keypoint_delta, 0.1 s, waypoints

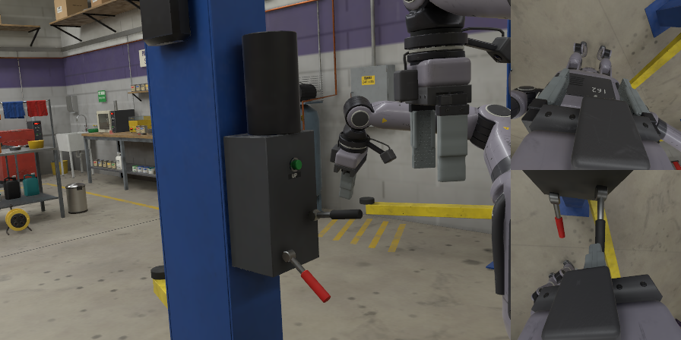R 204 245 1210, -10 93 36, 49 -27 83, 0. L 213 96 612, 0 100 0, 3 0 100, 94. Camera 1401, -1 15 99, 100 6 0

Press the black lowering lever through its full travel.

R507507511503500500503500500 L500500500
